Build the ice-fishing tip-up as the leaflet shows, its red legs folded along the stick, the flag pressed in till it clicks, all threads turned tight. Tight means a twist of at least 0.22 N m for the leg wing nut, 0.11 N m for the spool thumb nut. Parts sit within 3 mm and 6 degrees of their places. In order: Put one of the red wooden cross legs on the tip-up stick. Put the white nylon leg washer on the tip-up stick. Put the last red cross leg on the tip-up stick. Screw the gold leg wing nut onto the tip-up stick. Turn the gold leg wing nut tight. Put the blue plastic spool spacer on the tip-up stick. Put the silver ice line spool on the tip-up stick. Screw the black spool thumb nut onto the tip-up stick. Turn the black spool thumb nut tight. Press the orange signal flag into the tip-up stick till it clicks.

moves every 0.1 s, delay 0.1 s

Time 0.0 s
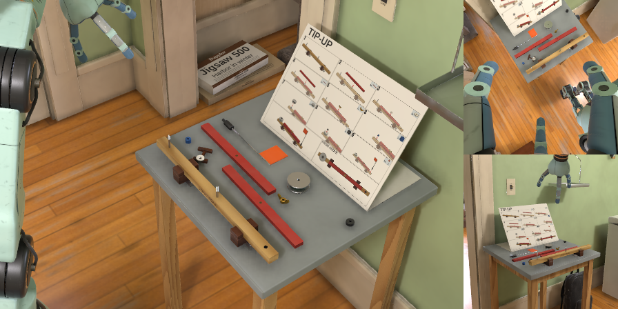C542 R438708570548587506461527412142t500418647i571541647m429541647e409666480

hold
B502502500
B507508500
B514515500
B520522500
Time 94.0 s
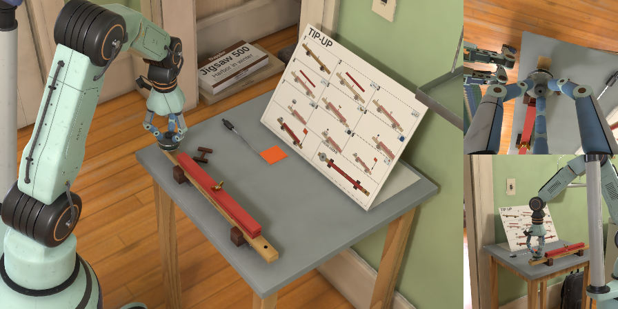C542 R462790588500600500591500542029t500478646i519511646m480511646e437673525

R500500500500445500500
R500500500499445500500
R500499500499446500500
R500500500500446500500
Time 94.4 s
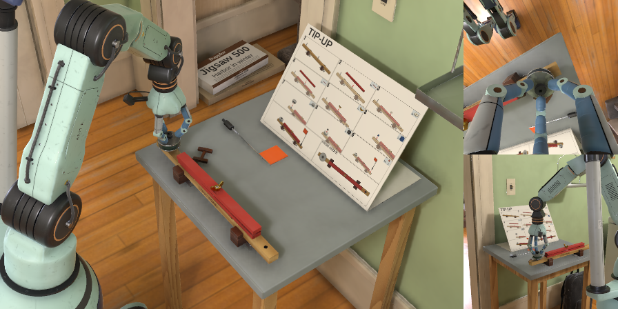C542 R462790588500600500530500595029t500478646i519511646m480511646e437673525

R500500500500445500500
R500500500500445500500
R500500500500445500500
R500499500500445500500
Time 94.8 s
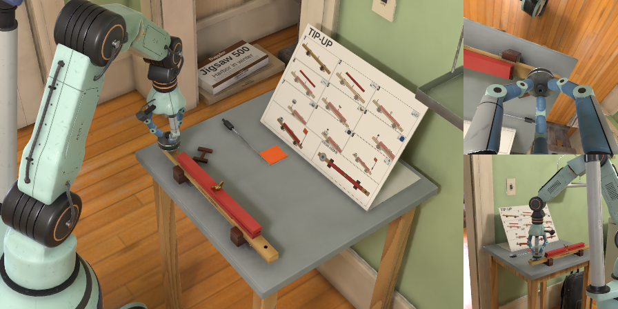C542 R462790588500600500449500586029t500478646i519511646m480511646e437673525

R500499500500446500500
R500500500500446500500
R500500500500446500500
R500500500500445500500
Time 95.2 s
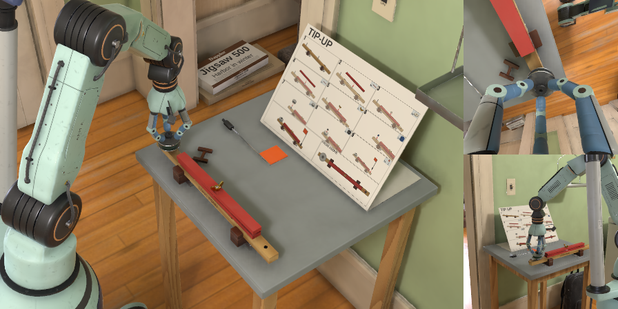C542 R462790588500600500402500521029t500478646i519511646m480511646e437673525

R500500500500445500500
R500500500500446500500t500505500i497498500m504497500
R500500500500446500500
R500500500500450500500i497498500
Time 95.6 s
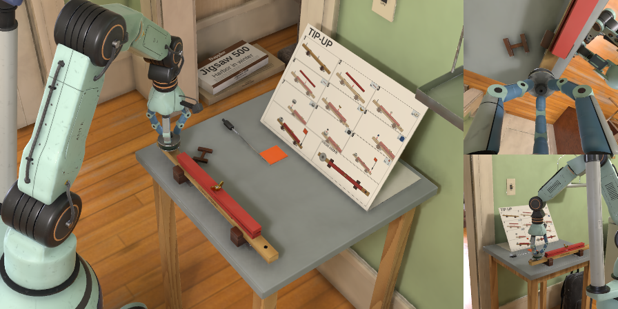C542 R462789588500600500419500441025t500480646i518510646m482510647e437673525

R500500500500469500500t500505500i496498500m504498500
R500499500500490500500t500505500i496498500m504498500
Ri496498500m504498500
Rt500501500i499499500m501499500
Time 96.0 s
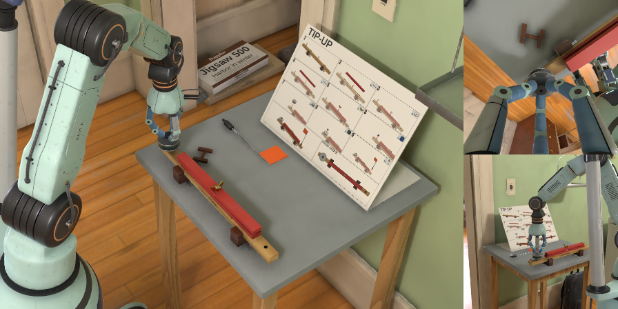C542 R462789588500600500447500415017t500485647i515509647m486508647e437673525

R499500499500504500500t500504498i495497497m505497497
R499501499500523500500t500507496i491495495m509495494
R500501500500544500500t500510495i489494494m511494494
R500500500500553500500
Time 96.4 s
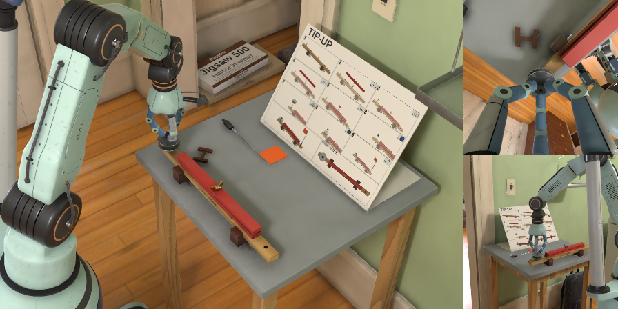C542 R462789588500600500428500430015t500485647i514507646m487508646e437673525

R500499500500555499500i489496495
R500500500500555500500
R500500500500555500500m509493495
R500499500500554500500
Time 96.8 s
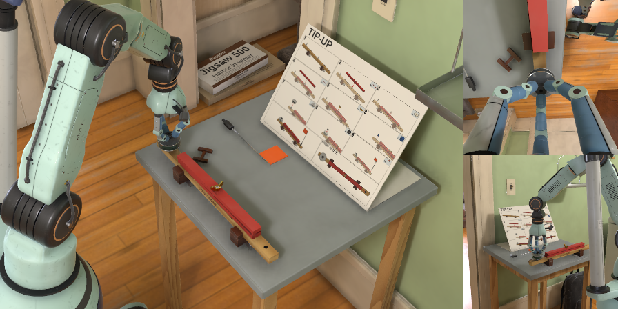C542 R462790588500600500400500506014t500485646i514507646m487508646e437673525

R499500500500555500500
R500500500500555500500
R500500500500556500500
R500500500500555500500
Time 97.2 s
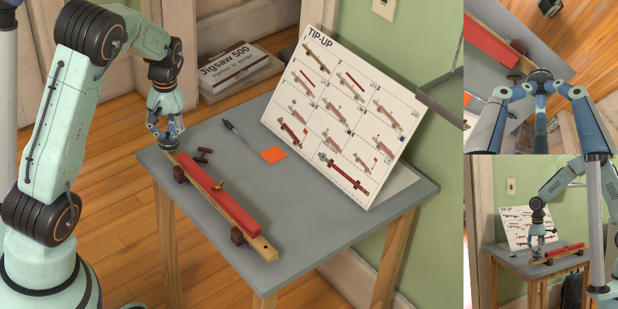C542 R462790588500600500438500578014t500486646i514507646m487508646e437673525

R500499501500554500500
R500500501500554500500
R500500500500555500500
R500500500500555500500
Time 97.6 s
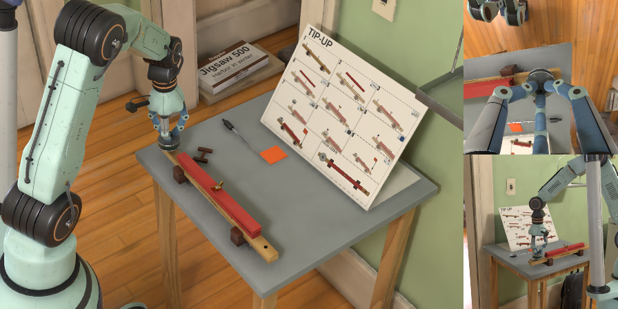C542 R462790588500600500527500596014t500485646i514507646m487507646e437673525

R500500500500555500500
R500499500501554500500
R500500500501555500500
R500500500500555500500
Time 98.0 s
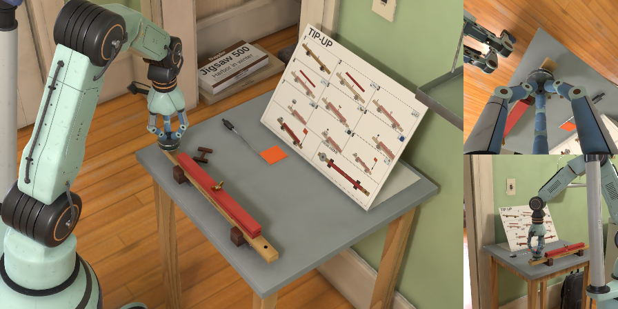C542 R462790588500600500584500554014t500485646i514507646m487508646e437673524

R501500500500555500500
R501500500500554500500
R500499500500554500500
R500500500500555500500
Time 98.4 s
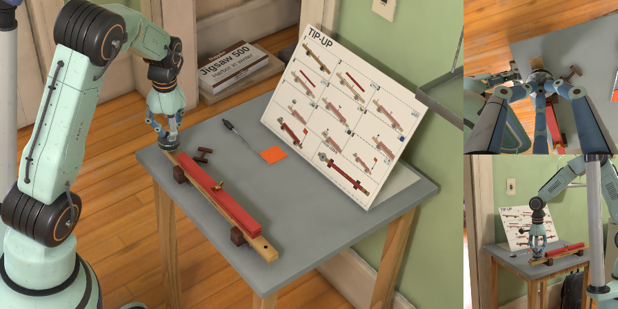C542 R462790588500600500597500474014t500485646i514507646m487507646e437673525

R500500500500555500500
R500500500500555500500
R500500500500555500500t500506497i492497496m507495496
R500500499500554500500t500502499i497499499m502498499
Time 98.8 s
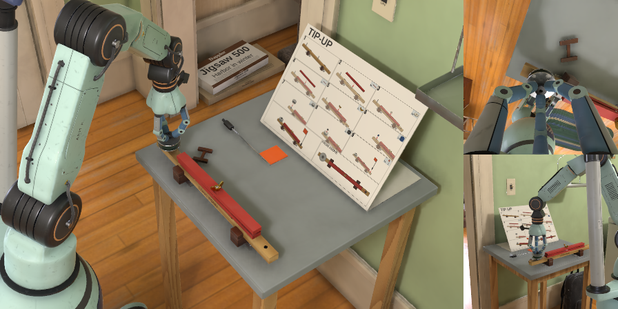C542 R462790588500600500545500411014t500485646i513508646m487507646e437673525

R500500499500550500500t500499500i501501500m499501500
R500500500500532500500t500497500i503502500m497502500
Rt500495500i504503500m496503500
Rt500494500i505503500m495503500
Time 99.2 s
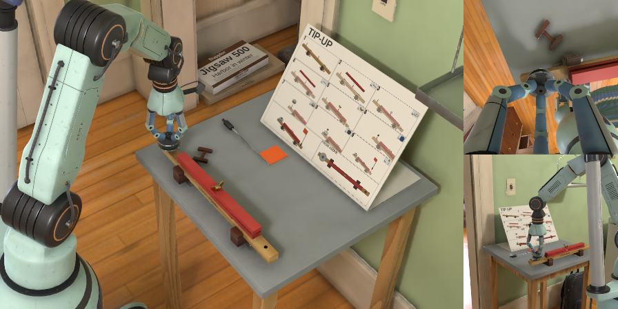C542 R462790588500600500487500401019t500483647i516509646m485509646e437673525

Rt500496500i503502500m497502500
R500500500500496500500
R500500500500477500500
R500500500500456500500
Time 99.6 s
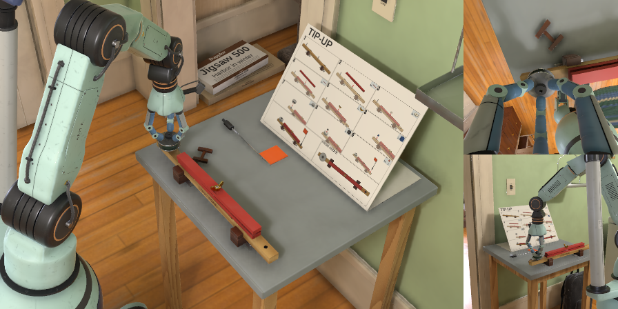C542 R462790588500600500495500400028t500478647i519511646m481511646e437673525

R500500500500447500500
R500500500500446500500
R500500500500446500500
R500500500500446500500
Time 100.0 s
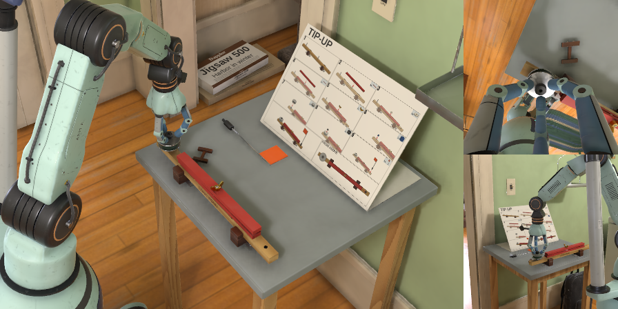C542 R462790588500600500567500426028t500478647i519511646m481511646e437673525

R500500500500445500500
R500500500500446500500
R500500500500446500500
R500500500500445500500
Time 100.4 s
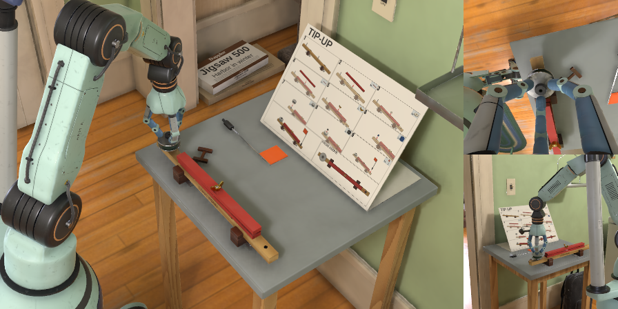C542 R462790588500600500600500500028t500478647i519511646m481511646e437673525

R500500500500445500500
R500500500500445500500
R500500500500445500500
R500500500500446500500
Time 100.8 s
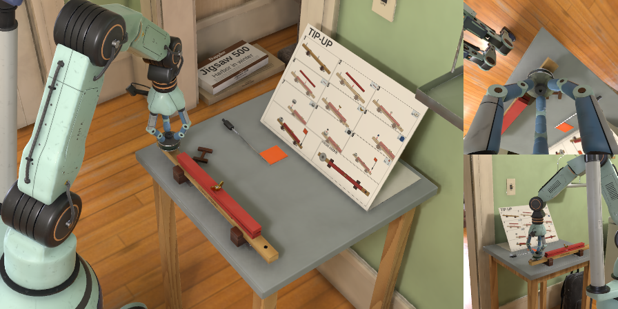C542 R462790588500600500567500575028t500478647i519511646m481511646e437673525

R500500500500446500500
R500500500500446500500
R500500500499445500500
R500500500499445500500
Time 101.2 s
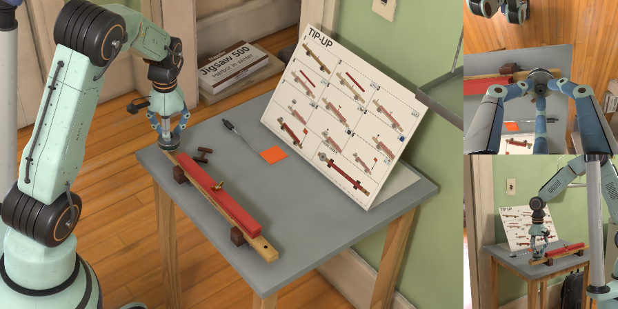C542 R462790588500600500489500599028t500478647i519511646m481511646e437673524

R500500500500446500500
R500500500500446500500
R500500500500446500500
R500500500500446500500
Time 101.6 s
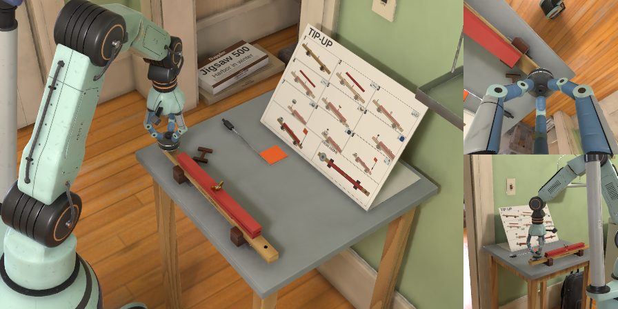C542 R462790588500600500414500550028t500478647i519511646m481511646e437673525

R500500500500445500500
R500500500500445500500
R500500500500446500500
R500500500500446500500t500505500i496498500m504497500
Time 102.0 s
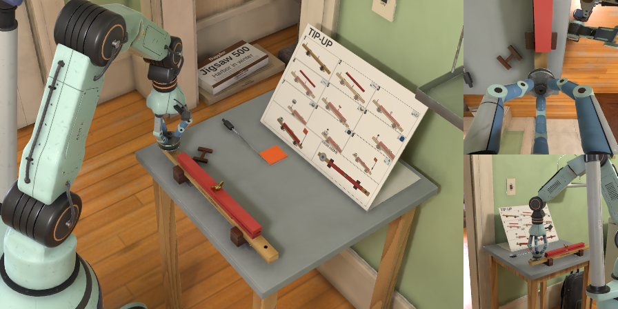C542 R462790588500600500402500480028t500478647i519511646m481511646e437673525

R500500500500445500500
R500500500500449500500t500505500
R500500500500469500500t500505500i496498500m504498500
R500500500501489500500t500503500i496498500m504498500
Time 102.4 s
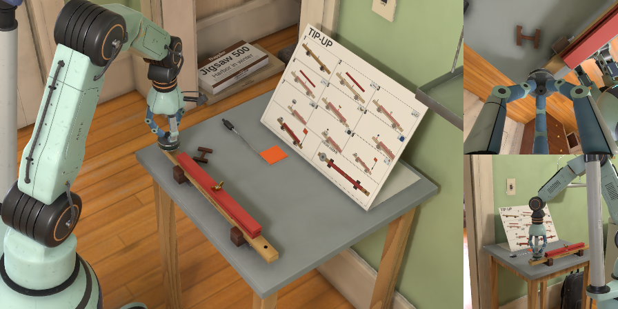C542 R462790588500600500443500418019t500483647i516509646m485509646e437673525

Rt500500499m504498500
Rt500503499i499499499m502499499
R500500500500505500500t500507497i495497497m506497496
R500500500500524500500t500510496i491495495m510494494
